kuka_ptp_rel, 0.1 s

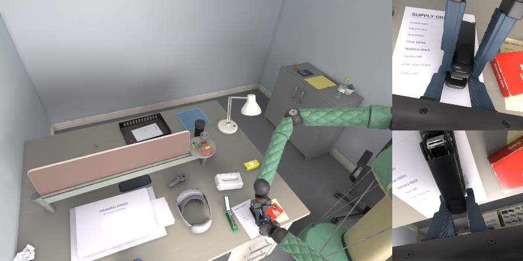R joints 71 21 -102 83 94 -53 -54, 754 90 46, -14 39 -91, -94 -34 0, 27. L joints 64 45 -103 95 95 -15 144, 750 101 17, 26 -70 -67, -94 -35 0, 35. Torso joints 793. Base. Camera 1187 808 1345, -1 -74 -68, -100 -5 7

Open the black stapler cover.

R: GRIP(18.4)
L: PTP_REL {A1 0.67, A2 -0.15, A3 -1.03, A4 -0.07, A5 1.00, A6 0.62, A7 -0.57}
L: GRIP(25.3)
